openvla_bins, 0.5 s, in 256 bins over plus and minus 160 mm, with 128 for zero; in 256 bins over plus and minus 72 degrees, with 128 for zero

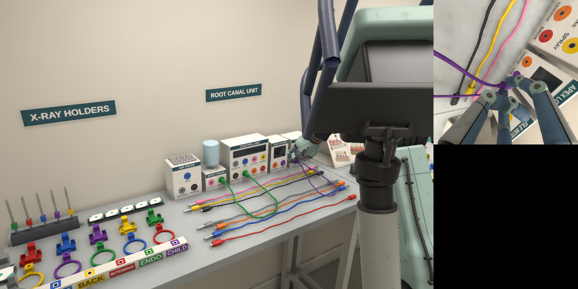R 319 64 1168, -27 58 77, -40 -79 46, 19, tips 0 28 101, 12 2 145, -12 1 144. Base. Camera 553, -2 -93 -36

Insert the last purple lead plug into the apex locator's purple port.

126 133 132 130 127 129 7 128 128 128 128 128 128 128 128 128 128 128 128
